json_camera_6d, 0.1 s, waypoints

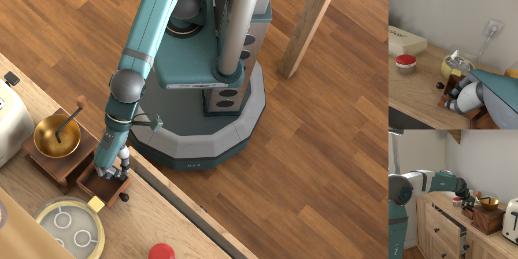R -173 105 1526, 21 58 79, -72 64 -28, 0, tips 15 37 124, 22 49 125, 4 53 124. Camera 2379, 7 -35 -93
{"arm": {"position": [-0.173, 0.105, 1.526], "rotation": [0.663, 0.508, -0.550, -0.719, 0.638, -0.277], "gripper": 0.000, "thumb": [0.015, 0.037, 0.124], "index": [0.022, 0.049, 0.125], "middle": [0.004, 0.053, 0.124]}}

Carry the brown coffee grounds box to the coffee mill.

{"arm": {"position": [-0.191, 0.102, 1.527], "rotation": [0.663, 0.511, -0.547, -0.719, 0.638, -0.276], "gripper": 0.001, "thumb": [0.017, 0.054, 0.118], "index": [0.020, 0.044, 0.122], "middle": [0.004, 0.050, 0.123]}}
